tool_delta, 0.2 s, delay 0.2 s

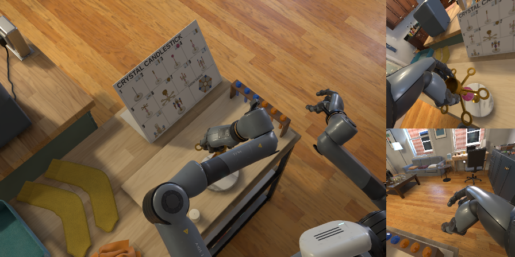R 384 1213 746, -48 72 50, 72 0 69, 29, tips 17 15 124, 26 78 125, 6 43 74, -13 41 66. L 41 1168 560, 3 100 0, 100 -3 -8, 46, tips 17 -15 124, 26 -77 125, 6 -78 125, -13 -40 66. Camera 2229, -3 88 47, 100 4 0

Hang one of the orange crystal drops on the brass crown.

R500499500500500500501t500500500i500500500m500500500r500500499 L500499499500500493480t500490499i500508499m500507499r500500498
